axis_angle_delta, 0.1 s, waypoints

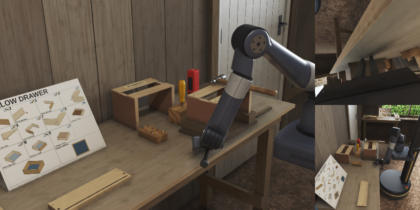R 403 254 15, 59 -57 -57, 70 72 0, 14. Base. Camera -401 1343 714, 65 -67 -36, -73 -68 -3

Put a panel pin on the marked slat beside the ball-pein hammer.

position: 0.0 0.0 -0.1; gripper: 0.0
base: 0.0 0.0 0.0
